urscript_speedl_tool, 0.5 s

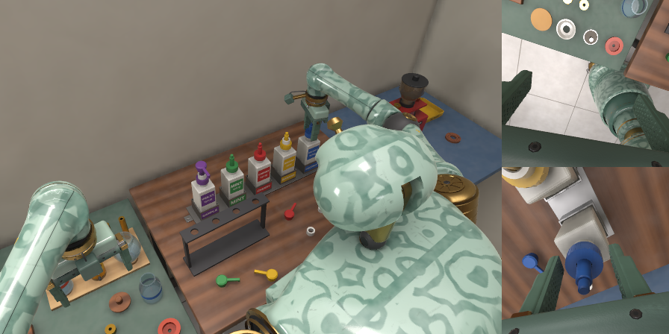R 212 829 998, 0 100 0, -28 0 96, 50. L -273 664 361, 1 100 0, 79 0 61, 110. Base. Camera 993, 1 71 71, 100 -2 0

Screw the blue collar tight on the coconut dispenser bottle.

speedl(in_tool([-0.001, -0.001, 0.000, 0.00, 0.00, -1.13]), a=5) # right
rq_move(137) # right
speedl(in_tool([0.000, 0.000, 0.000, 0.00, 0.00, 0.00]), a=5) # left
rq_move(0) # left
set_base([0.000, 0.000, 0.000])
